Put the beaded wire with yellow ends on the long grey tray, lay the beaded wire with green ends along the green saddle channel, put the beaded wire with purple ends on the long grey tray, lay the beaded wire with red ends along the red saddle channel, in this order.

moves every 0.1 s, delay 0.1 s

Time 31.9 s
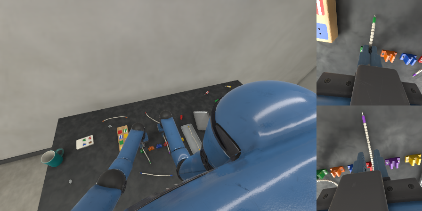C551 R513720362500600500596500529020e535655285 L474723341500600500596500529005e462632268

hold
L500500499
hold
hold
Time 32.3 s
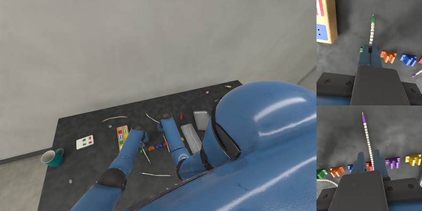C550 R513720362500600500596500529020e535655285 L474723341500600500596500529005e462631269

L500505501
L500510501501499500500
L499511500503499500500
L499510500504500500512
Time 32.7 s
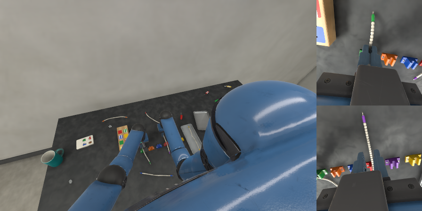C551 R513720362500600500596500529020e535655285 L474726341500600502596499530005e462629271

L500506500
L500502500
L500501500501500500500
hold
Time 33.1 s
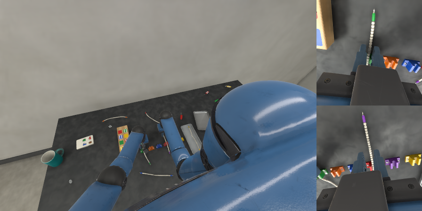C550 R513720362500600500596500529020e535655285 L474728342500600504596498529017e463629271

hold
hold
hold
hold
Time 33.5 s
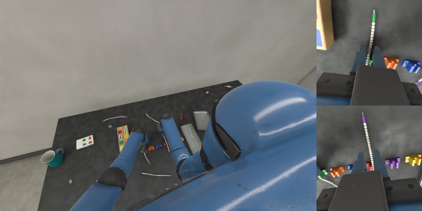C550 R513720362500600500596500529020e535655285 L474728342500600505596498529017e462630270

L500489499497500500500
L499479499495500500500
L494476495
L490475489
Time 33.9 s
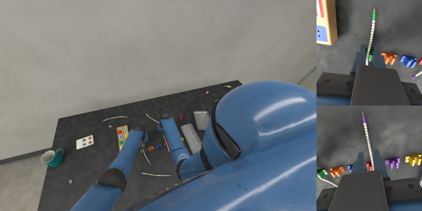C550 R513720362500600500596500529020e535655285 L473722341500600501596499529017e462631269

L485475483
L476478475
L468482467
L465484464
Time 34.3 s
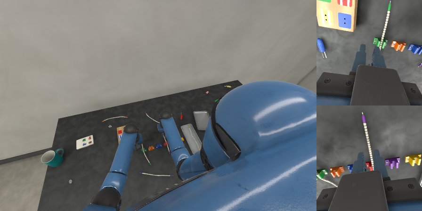C550 R513720362500600500596500529020e535655285 L465712332501600501596499529017e458642255

L465484464
L465484465
L468485468
L476488475499500501500
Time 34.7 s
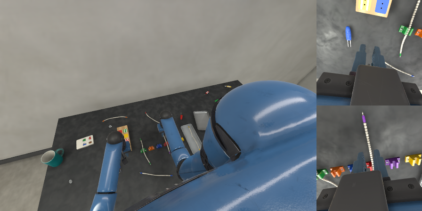C550 R513720362500600500596500529020e535655285 L450704317501600501596499529017e452650238

L484492483
L492497492
L497499498
hold
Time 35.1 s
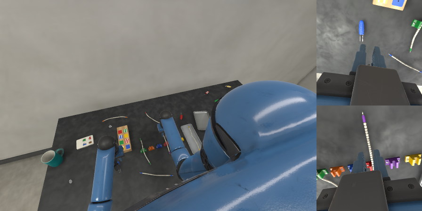C550 R513720362500600500596500529020e535655285 L444701311500600500596500529017e450653232

hold
hold
hold
R500506500
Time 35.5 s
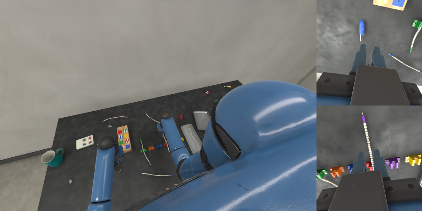C550 R513720362500600500596500529020e535655285 L444701311500600500596500529017e450652232

R500514500
R500518500
R500518500
R500516500
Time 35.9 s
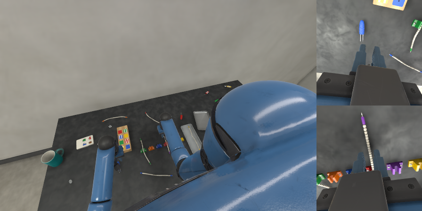C550 R513727362500600500596500529020e535655286 L444701311500600500596500529017e450652232

R500512500
R500506499
hold
hold
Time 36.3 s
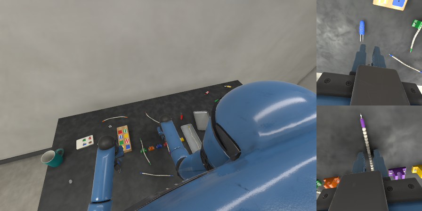C550 R513731362500600500596500529020e534654287 L444701311500600500596500529017e450652232

R500500500500501500480
hold
hold
R500500500
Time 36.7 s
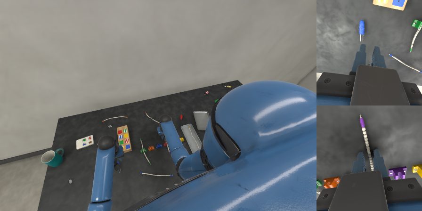C550 R513731362500600500596500528020e534654287 L444701311500600500596500529017e450652232

hold
hold
hold
hold
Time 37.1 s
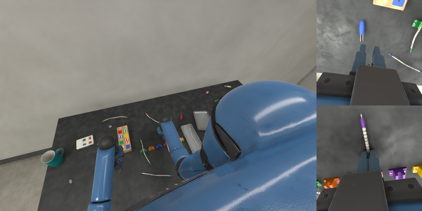C550 R513731362500600500596500528005e534654287 L444701311500600500596500529017e450652232

R500498500
R500490500
R501480499
R501469496
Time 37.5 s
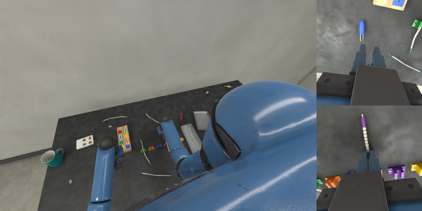C550 R513728362500600500596500528005e535654286 L444701311500600500596500529017e450652231

R502460494
R503454492500499500500
R506451490
R514453488
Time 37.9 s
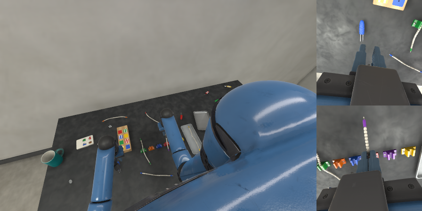C550 R514710359500600501596500529005e536655282 L444701311500600500596500529017e450652232

R524460487
R537473487
R546484487
R551493488
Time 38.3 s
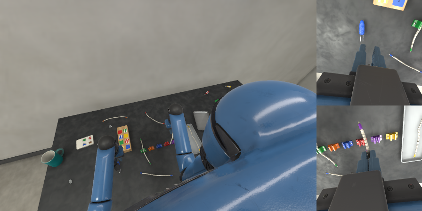C550 R527694353499600500596501529005e538656277 L444701311500600500596500529017e450652232

R552499488
R552501489
R551502490
R545504490
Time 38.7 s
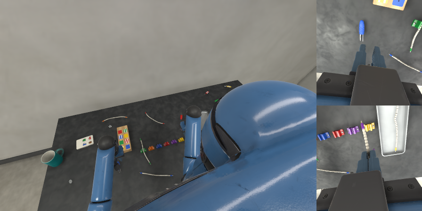C550 R549694349499600500596501529005e539656272 L444701311500600500596500529017e450652232

R537506492
R527507494
R518506496
R509503498
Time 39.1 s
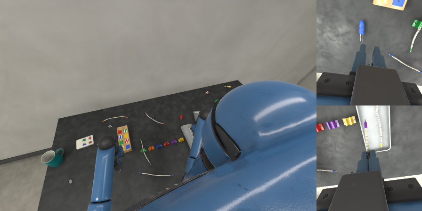C550 R564696345499600500596501529005e539656272 L444701311500600500596500529017e450652232

hold
hold
hold
hold
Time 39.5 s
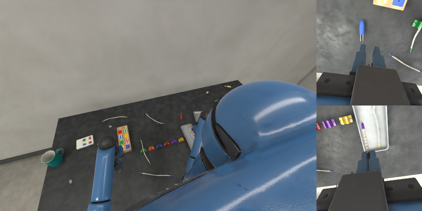C550 R565697345500600500596500529005e539656272 L444701311500600500596500529017e450652232

hold
hold
hold
R499507505500499500500
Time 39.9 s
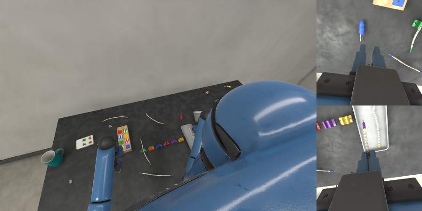C550 R565697345500600500596500529005e539656272 L444701311500600500596500529017e450652232

R497514512
R494519520
R492522527
R492523529
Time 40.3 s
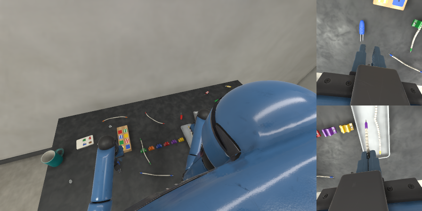C550 R563705354500600500596500529005e540656278 L444701311500600500596500529017e450652232

R492524526
R493525523
R494525519
R496524512
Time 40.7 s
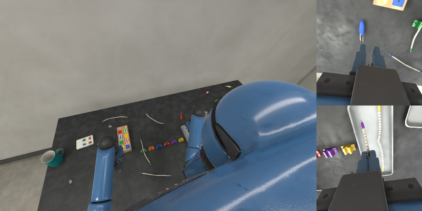C550 R560715363500600500596500529005e542655284 L444701311500600500596500529017e450652231

R498522506
R499520503
R499519502
R499517502
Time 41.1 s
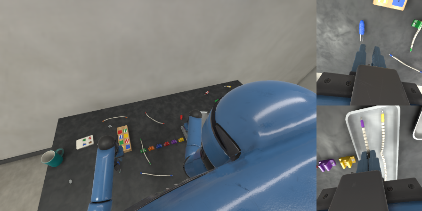C550 R559725366500600500596500529005e542654288 L444701311500600500596500529017e450652232

R499514502500500500512
R500508501
hold
R500500500
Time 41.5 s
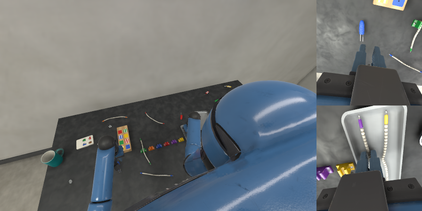C550 R559730367500600500596500529015e543654290 L444701311500600500596500529017e450652231

hold
hold
hold
R500489500500499500500
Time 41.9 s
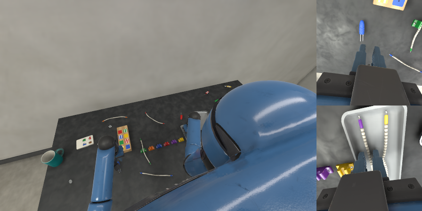C550 R559730367500600500596500529017e543654290 L444701311500600500596500529017e450652232

R499478500500497500503
R492470504500492500500
R482469508500487500500
R468480516500485500500
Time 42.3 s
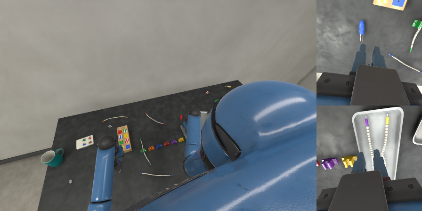C550 R556720368500600500593500538020e542654289 L444701311500600500596500529017e450652232

R457493522500485500500
R453499524500485500500
R452500524500485500500
R452499524500485501500
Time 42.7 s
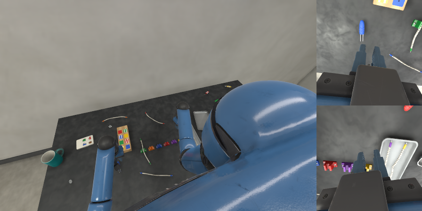C550 R537716377501600500581499558020e539653296 L444701311500600500596500529017e450652232

R452498524500485501500
R452498524500485500500
R453499523500485500500
R454500523500485501500
